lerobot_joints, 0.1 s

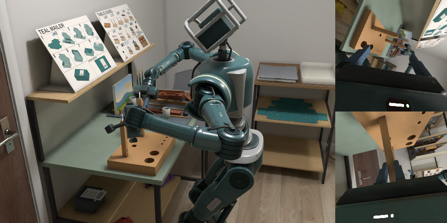R joints 97 42 -106 114 -58 29 140, 403 18 186, 0 81 -59, -100 0 -1, 19. L joints 99 119 -89 122 -37 66 -154, 309 357 273, 44 -75 -49, 24 -43 87, 110. Torso joints 371. Base. Camera -198 1459 835, 28 -87 -39, -95 -30 -3
{"right_j1.pos": 97.0, "right_j2.pos": 42.1, "right_j3.pos": -105.7, "right_j4.pos": 114.5, "right_j5.pos": -57.9, "right_j6.pos": 29.0, "right_j7.pos": 140.1, "right_grip.pos": 17, "left_j1.pos": 99.0, "left_j2.pos": 118.7, "left_j3.pos": -89.4, "left_j4.pos": 122.1, "left_j5.pos": -37.4, "left_j6.pos": 66.4, "left_j7.pos": -153.8, "left_grip.pos": 100, "t1.pos": 371.0, "forward.pos": 0.0, "left.pos": 0.0, "turn_left.pos": 0.0}

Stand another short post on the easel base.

{"right_j1.pos": 96.5, "right_j2.pos": 42.0, "right_j3.pos": -106.0, "right_j4.pos": 114.4, "right_j5.pos": -58.2, "right_j6.pos": 28.5, "right_j7.pos": 139.7, "right_grip.pos": 0, "left_j1.pos": 99.0, "left_j2.pos": 118.7, "left_j3.pos": -89.4, "left_j4.pos": 122.1, "left_j5.pos": -37.4, "left_j6.pos": 66.4, "left_j7.pos": -153.8, "left_grip.pos": 100, "t1.pos": 371.0, "forward.pos": 0.0, "left.pos": 0.0, "turn_left.pos": 0.0}
